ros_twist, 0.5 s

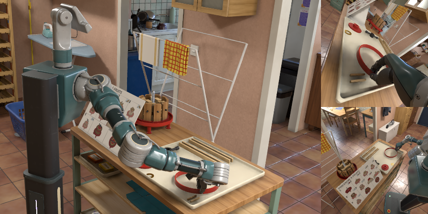R 138 -600 37, 22 13 -97, 83 49 26, 0, tips 16 41 124, 24 54 126, 9 54 125, -9 40 59, -20 38 54. Base. Camera -1237 -945 903, 87 35 -35, 39 -92 5

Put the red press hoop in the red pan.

twist: {linear: {x: 0.002, y: 0.002, z: 0.100}, angular: {x: 0.00, y: 0.00, z: 0.00}}
gripper: {position: 0.000}
thumb: {thumb_x: 0.000, thumb_y: 0.000, thumb_z: 0.000}
index: {index_x: 0.000, index_y: 0.000, index_z: 0.000}
middle: {middle_x: 0.000, middle_y: 0.000, middle_z: 0.000}
ring: {ring_x: 0.000, ring_y: 0.000, ring_z: 0.000}
little: {little_x: 0.000, little_y: 0.000, little_z: 0.000}
cmd_vel: {linear: {x: 0.000, y: 0.000}, angular: {z: 0.000}}
